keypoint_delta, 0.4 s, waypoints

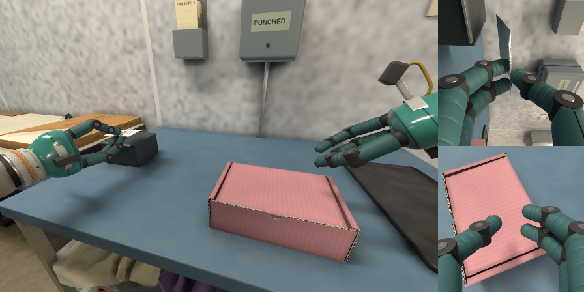R 181 130 256, -62 64 45, 59 1 81, 20, tips 0 -19 145, 12 20 146, -12 18 147. L -250 141 388, 45 -2 89, -1 -100 -2, 0, tips 0 7 146, 12 -9 147, -12 -6 147. Base. Head 16 23. Camera 265, 0 40 92, 100 0 0

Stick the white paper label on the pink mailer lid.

R500500500508500511492500489t500508500i500494500m500492500 L580485458506513497505513495t500499499i500501500m500502499 B500500500
